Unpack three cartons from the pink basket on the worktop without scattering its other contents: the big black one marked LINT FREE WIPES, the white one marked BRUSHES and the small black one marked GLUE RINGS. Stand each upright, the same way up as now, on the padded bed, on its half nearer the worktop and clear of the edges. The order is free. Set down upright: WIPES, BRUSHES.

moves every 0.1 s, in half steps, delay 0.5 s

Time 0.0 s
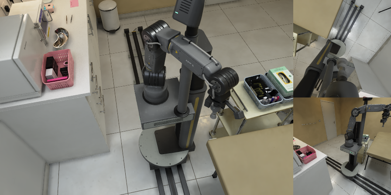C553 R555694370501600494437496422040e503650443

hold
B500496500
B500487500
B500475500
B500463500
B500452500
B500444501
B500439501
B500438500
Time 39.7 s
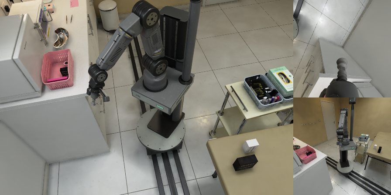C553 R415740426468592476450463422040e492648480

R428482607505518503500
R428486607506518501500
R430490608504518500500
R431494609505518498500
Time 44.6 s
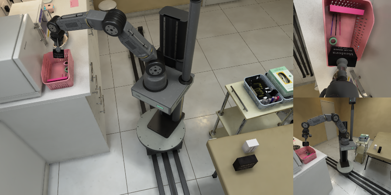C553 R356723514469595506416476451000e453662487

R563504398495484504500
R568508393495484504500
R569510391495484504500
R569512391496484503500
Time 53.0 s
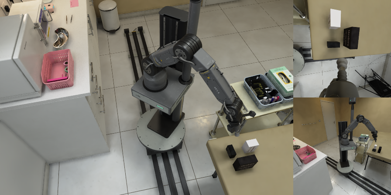C553 R603770388527593474543464417040e536669444

done
